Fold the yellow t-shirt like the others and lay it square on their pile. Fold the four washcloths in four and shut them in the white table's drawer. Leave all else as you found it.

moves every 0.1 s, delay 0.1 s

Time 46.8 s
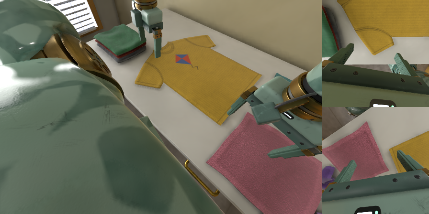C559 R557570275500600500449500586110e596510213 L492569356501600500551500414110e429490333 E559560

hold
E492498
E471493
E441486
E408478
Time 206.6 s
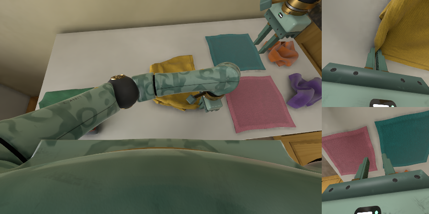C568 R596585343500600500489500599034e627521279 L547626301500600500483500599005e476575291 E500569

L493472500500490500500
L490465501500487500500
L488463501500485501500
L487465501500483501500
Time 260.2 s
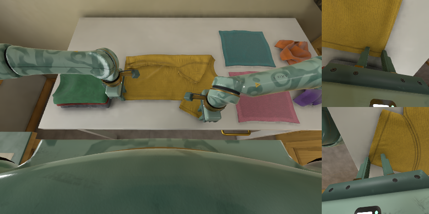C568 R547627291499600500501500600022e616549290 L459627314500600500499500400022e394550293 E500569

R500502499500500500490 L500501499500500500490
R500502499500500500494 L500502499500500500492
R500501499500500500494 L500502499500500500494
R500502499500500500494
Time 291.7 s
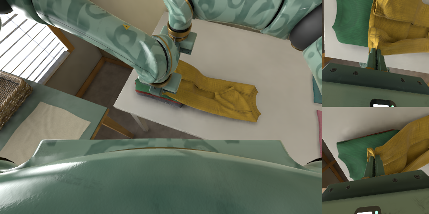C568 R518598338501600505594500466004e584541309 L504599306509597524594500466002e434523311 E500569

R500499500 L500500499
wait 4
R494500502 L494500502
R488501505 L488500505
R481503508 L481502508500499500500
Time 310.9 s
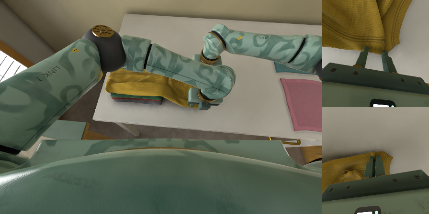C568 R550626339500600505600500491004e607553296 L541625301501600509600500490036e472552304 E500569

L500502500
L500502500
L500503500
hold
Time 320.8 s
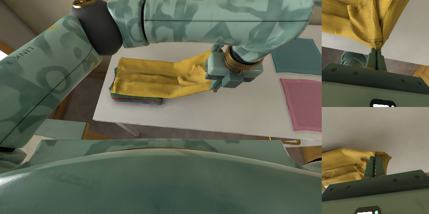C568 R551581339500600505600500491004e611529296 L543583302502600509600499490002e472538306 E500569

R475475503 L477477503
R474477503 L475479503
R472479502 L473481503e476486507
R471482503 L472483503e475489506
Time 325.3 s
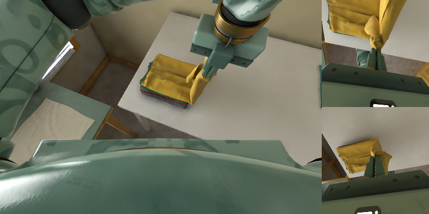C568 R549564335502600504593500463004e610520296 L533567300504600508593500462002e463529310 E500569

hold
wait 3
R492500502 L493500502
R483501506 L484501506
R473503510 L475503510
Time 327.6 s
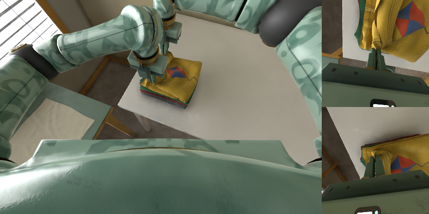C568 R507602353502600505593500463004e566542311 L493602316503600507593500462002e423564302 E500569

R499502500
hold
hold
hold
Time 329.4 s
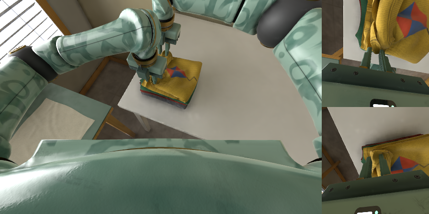C568 R507599352502600505593500463020e567540311 L494599317503600509593500463020e423561304 E500569

R514486492 L513485498503500499500
R520492490 L517492497504500498500e514498504
R523497489 L519497496504500498500e516504502
R523500489 L519499495504500498500e516504502
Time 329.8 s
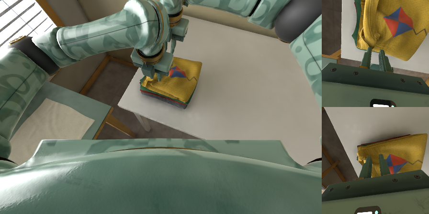C568 R514595349502600505593500463020e576537311 L500595316506599514593500463020e428559306 E500569

R522504489 L519503495504500499500e516506501
R521507489 L518507496503500499500
R517507491 L514507496502500499500
R511506494 L509505497
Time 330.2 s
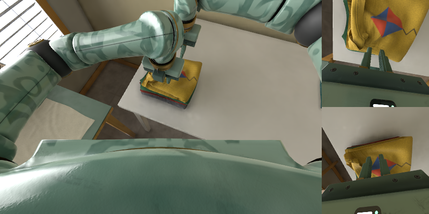C568 R523597345502600505593500463020e586539308 L507597314507598519593501463020e434562306 E500569

R505503497 L504503499501500499500
hold
hold
hold
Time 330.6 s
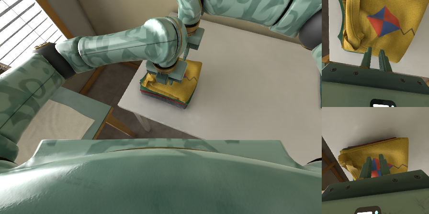C568 R524598344502600505593500463020e587539308 L508598314508598520593500462020e435563306 E500569

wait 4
R497504500500500500489 L499504500500499500489
R493509501 L497508501
R489513503 L493512502
R485514505 L489513503
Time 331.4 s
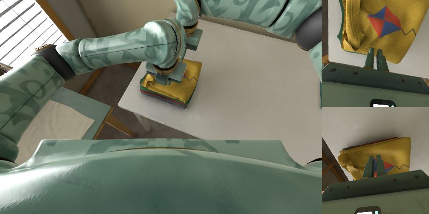C568 R522601345502600505593500463008e584541309 L508601315508598520593500463008e433565304 E500569

R482512507 L485510504
R479508508 L483507506
R478505508 L481504507e482507492
R477502508 L479502507e481506492
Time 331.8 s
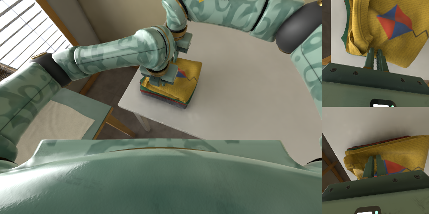C568 R514606348502600504593500463008e575544310 L501605317508598520593500463008e427569301 E500569

R478501508 L479500507500500500497
R478500508 L479501507
R478500509 L479501508
R477500509 L478501508500500500508
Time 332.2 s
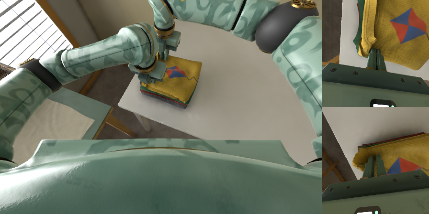C568 R505606352502600504593500463008e563544311 L492605320508598519593500463001e418570298 E500569

R477500509 L478500508
R478500509 L477501508
R479499508 L477500509500500501497
R479496508 L479497508e485500492
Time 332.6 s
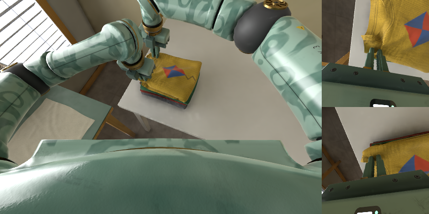C568 R495607356502600504593500463008e550544310 L483606324508598519593499463008e410569295 E500569

R484489506 L484490506
R489482504 L490484504500500500508
R495477502 L495479502
R499476501 L499478500
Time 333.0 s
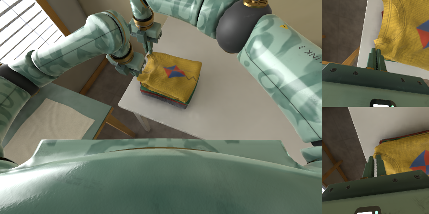C568 R489601358502600504593500463008e543540309 L477601326508598519593500463008e406565295 E500569

R501481499 L500482500
R501487499 L500487500
R500493500
L500498499
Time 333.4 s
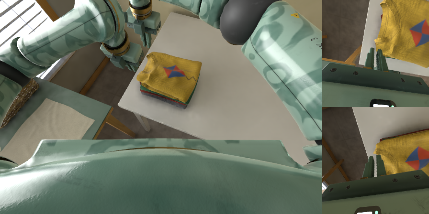C568 R489594358502600505593500463008e544536309 L476594326508598519593500463008e406561297 E500569

hold
hold
R508498498500501500518 L505500499500500500514
R516495496 L509501498499500501500
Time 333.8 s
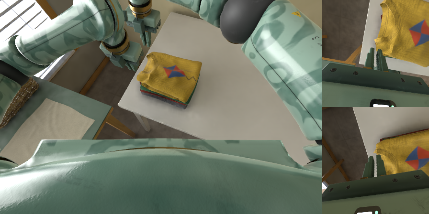C568 R489594358502600505593500463009e545536310 L477594326508598519593500463009e407561297 E500569

R524492494 L513502496498500501500
R529491493 L515504496497500501500
R532491493500500500500e539498504 L515506496497501501500e516504506
R532492493500499500500e538499502 L513508496497501502500e515506505
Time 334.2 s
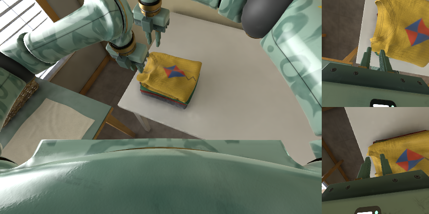C568 R500591356502600505593500462026e561534312 L482596325506599516593500463022e412561300 E500569

R532494492499494499500 L512510495497500502500
R532495493499488499500 L510511496497500501500
R531496493498484499500 L508513497497500501500
R529497494498483500500 L506515497497500501500
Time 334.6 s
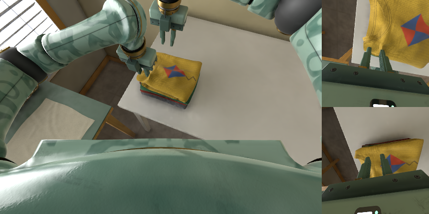C568 R514588353502600505596500473026e575533311 L487600324504599511593500463022e417563301 E500569

R526498495498483500500 L504515498
R522499496499483499500 L501514499499500500500
R515499497500486499500 L500511499
R509499498500490499500 L500508500
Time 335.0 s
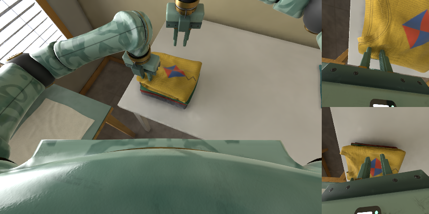C568 R524588351501600504600499499026e584531309 L488607323503600508593500463022e418567300 E500569

hold
R501500500499499500500
hold
R500499499500500500500
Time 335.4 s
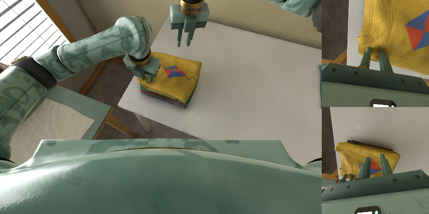C568 R526588351502600503600498505026e585531309 L488608323503600508593500462022e419568299 E500569

R500499499
L500498499500500500504
R502500500500496500500 L499489499
R504499499499491500500 L499477500e500485507
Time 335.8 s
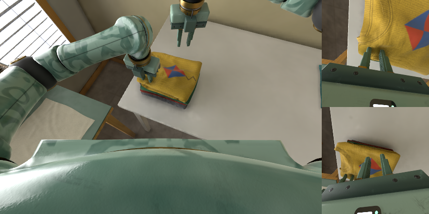C568 R526588351502600504600498506026e585530309 L488607323503600508593500463026e418566300 E500569

R507499498498487501500 L500466500e500476511
R508499498498484501500 L500461499500501500500e500470512
R508499497498482501500 L500471499500504501500
R507499497499481500500 L499485500499508501500
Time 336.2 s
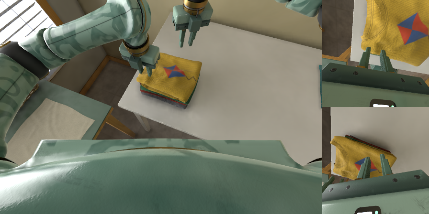C568 R528588350500600501597500526026e588529308 L488593323503600509592500462026e418556304 E500569

R506500496499481500500 L498494501499513501500
R506500496500482500500 L498496501499517501500
R506500495500482500500 L497497501499518501500
R505499494500482500500 L497498502499518501500e501505498
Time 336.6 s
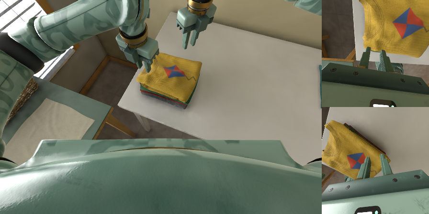C568 R531588349500600501586500552026e591528307 L487591324503600506583501444026e418556304 E500569

R504499494500481500500 L496498503500517501500
R504499493500482500500 L495498503500517502500
R504500492499482500500 L494498504500518502500
R504500492499482500500 L495498505499518501500e501506499
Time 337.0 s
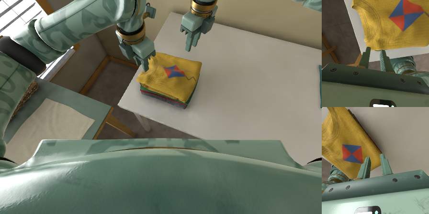C568 R533588346500600501568500573026e593527306 L485590325503600505565502424026e418557304 E500569

R503500491500481500500 L494499506499517501500
R502500491500482500500 L493499506499517501500
R501500490500482500500 L492499507500518502500e496495500
R501501489500482500500 L492499507500518502500
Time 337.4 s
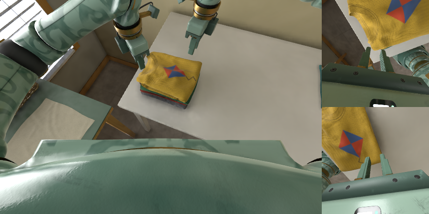C568 R534588343500600500546500589026e596526305 L482589328503600502543501410026e417558303 E500569

R501501489500482500500 L491499508500517501500e496496500
R500500488500482500500 L491499508499517501500e495496499
R499500487500481500500 L490499510499518501500e497497500
R499500487500482500500 L490499509500517501500e497497500
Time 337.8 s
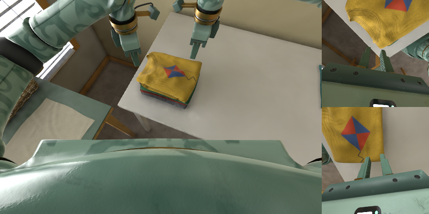C568 R534589338500600501520499598026e598525304 L479589331501600501518500402026e416557303 E500569

R499501489499486500500 L492500507500513501500e497497500
R499500493499491500500 L494499505500509501500e498496500
R500500496500495500500 L497500502500505501500e499498500
R500500498
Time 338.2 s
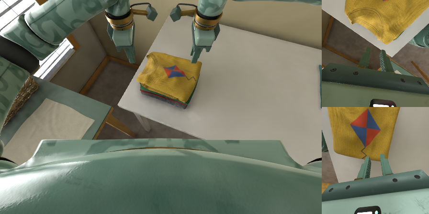C568 R534589334500600500501500600026e599524303 L476589334500600500500500400026e415555303 E500569

hold
L500499500
hold
B500498499
B499494498
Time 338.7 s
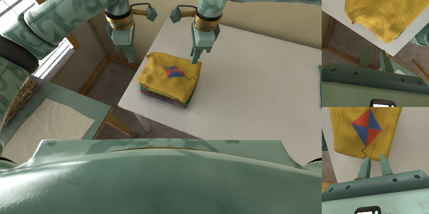C568 R534589334500600500501500600026e599524303 L476589335500600500499500400026e415555303 E500569

B497489497
B496484495
B495479493
B495475492
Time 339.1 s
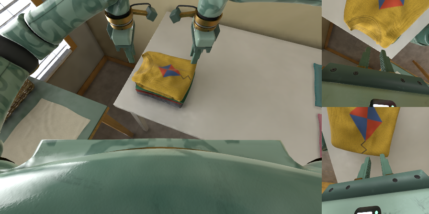C568 R534589334500600500501500600026e599524303 L476589335500600500499500400026e415555303 E500569

B494471490
B493467489
B491464488
B491460487
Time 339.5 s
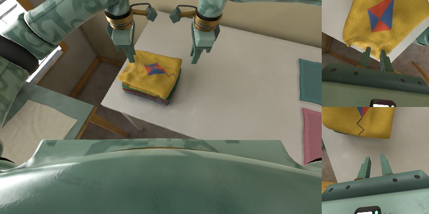C568 R534589334500600500501500600026e599524303 L476589335500600500499500400026e415555303 E500569

B490456485
B489453484
B488450484
B488448483
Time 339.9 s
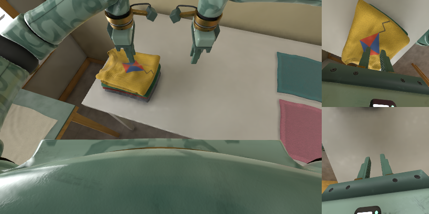C568 R534589334500600500501500600026e599524303 L476589335500600500499500400026e415555303 E500569

B488446482
B487444481
B486442481
B486441480
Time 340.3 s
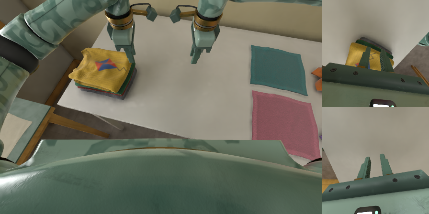C568 R534589334500600500501500600026e599524303 L476589335500600500499500400026e415555303 E500569

B486440480
B486440480
B486440480
B486441480
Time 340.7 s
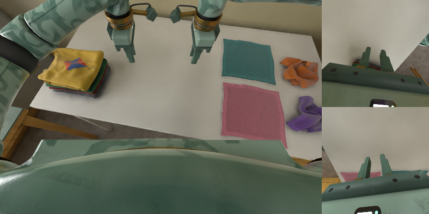C568 R534589334500600500501500600026e599524303 L476589335500600500499500400026e415555303 E500569

B486441480
B487442481
B487443481
B487445482
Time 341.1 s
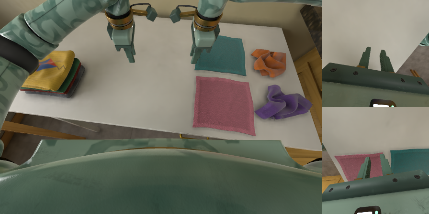C568 R534589334500600500501500600026e599524303 L476589335500600500499500400026e415555303 E500569

B488447483
B488450483
B489452484
B490455485
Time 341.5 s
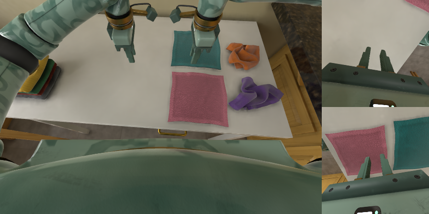C568 R534589334500600500501500600026e599524303 L476589335500600500499500400026e415555303 E500569

B491458486
B491462487
B492465489
B493469490
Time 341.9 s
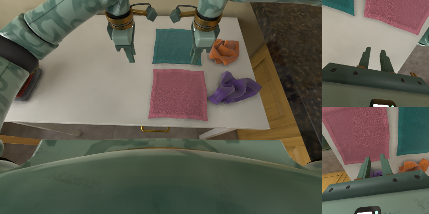C568 R534589334500600500501500600026e599524303 L476589335500600500499500400026e415555303 E500569

B494474491
R499499500 B495478492
B496482494
B497487496
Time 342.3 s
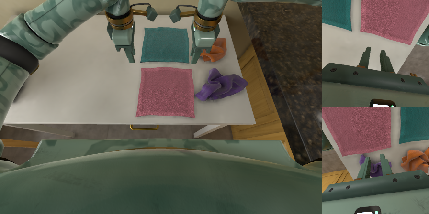C568 R534589334500600500501500600026e599524303 L476589335499600500499500400026e415555303 E500569

B498492497
B499496498
hold
hold
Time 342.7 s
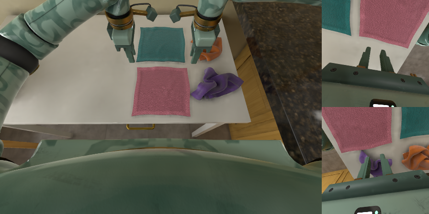C568 R534589334500600500501500600026e599524303 L476589335500600500499500400026e415555303 E500569

R500508503 L500508503
R501518508 L499518507
R501529513 L499529512
R501535516 L499535515
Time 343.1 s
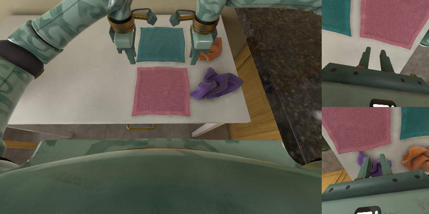C568 R534596337500600500501500600026e597528304 L475596338500600500499500400026e416561302 E500569

R501538516 L499538515500500500500e515532490
R501538517 L499538515
R500538517500500500500 L499539515
R501536516 L499538515500500500500
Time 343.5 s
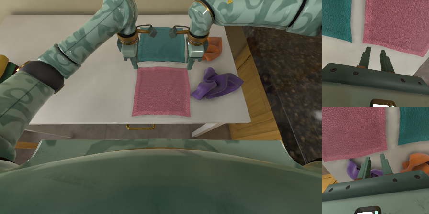C568 R534613345500600500501500600026e592538306 L475613345500600500499500400026e423573298 E500569

R501529513 L499530512
R501520509 L499520508
R500509504 L500510504
R499502501
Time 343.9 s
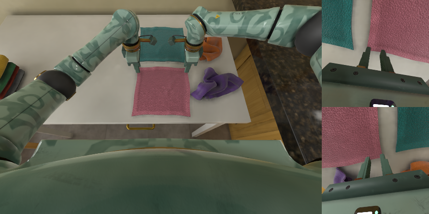C568 R535622349500600500501500600026e589544307 L475622349500600499499499400026e427577296 E500569

hold
L500499499
hold
R500502499 L501502501
R500505499 L502505502
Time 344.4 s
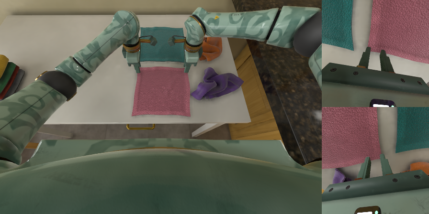C568 R535622349500600500501500600026e589544307 L475623349500600500499500400026e427578296 E500569

R500507499 L503507502
R500507499 L502507502
R500504498
R500501499
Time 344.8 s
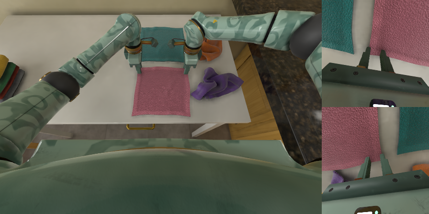C568 R535625349500600500501500600026e588546307 L476625350500600500499500400026e429578296 E500569

hold
hold
L500500500
R500500499 L500501500
R500502499
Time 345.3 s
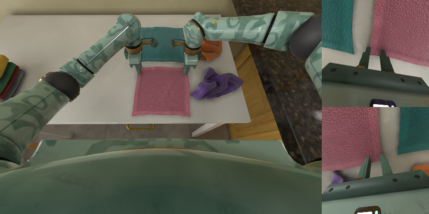C568 R535625349500600500501500600026e588546307 L476625350500600500499500400026e429578296 E500569

L500501499
R500502500 L500502499
R500503500 L500502499
R500502499 L500502499
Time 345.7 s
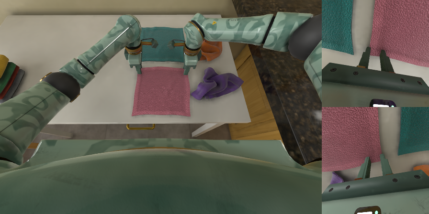C568 R535626349500600500501500600026e588546307 L476626351500600500499500400026e429579296 E500569

hold
L500502500
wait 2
R500502500500500500490 L500502500500500500490
R500502500500500500490 L500502500500500500490
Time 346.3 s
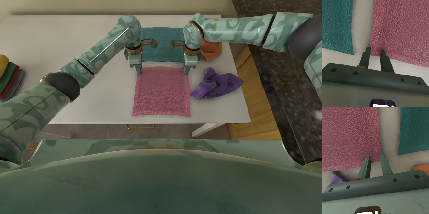C568 R535626349500600500501500600017e588546307 L476626351500600500499500400022e429579296 E500569

R500503500500500500492 L500502500500500500490
R500503499500500500491 L500501499500500500491
R500502499500500500493 L500502500500500500493
hold
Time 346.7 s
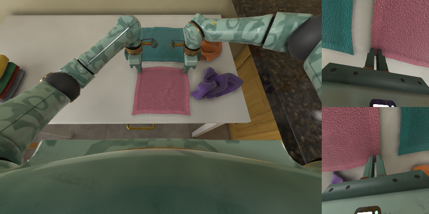C568 R535626349500600500501500600004e588546307 L476626351500600500499500400005e429579296 E500569

R501503500
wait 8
R501502500
hold
R501503500
hold
hold
L500503500
hold
L500502500
hold
hold
hold
hold
hold
hold
hold
L500503500
hold
L500502500
hold
hold
hold
hold
hold
L500503500
hold
hold
L500502500
R501504500
R501503500
hold
L500503500
hold
hold
L500502500
hold
hold
hold
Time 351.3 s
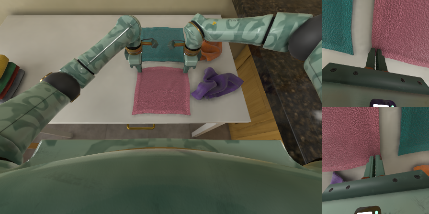C568 R535626349500600500501500600004e588546307 L476626351500600500499500400005e429579296 E500569

L500503500
hold
hold
L500502500
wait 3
L500503500
hold
hold
R501495499 L500495499
R501486498 L500486498
R500477494500501500495 L500476494500500500495
